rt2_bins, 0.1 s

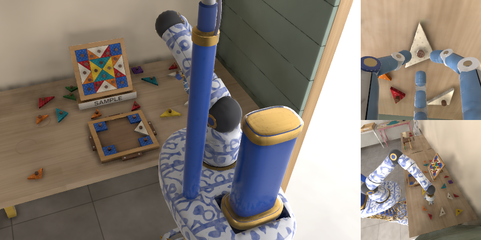R 517 -128 50, -1 2 -100, 93 -37 -2, 32, tips 0 -24 146, 21 12 147, -21 12 147. Base. Camera -702 492 1107, 68 -31 -67, -38 -92 4

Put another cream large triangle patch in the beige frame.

0 128 128 127 128 128 128 203 128 130 129 126 126 128 131 127 128 128 128 128
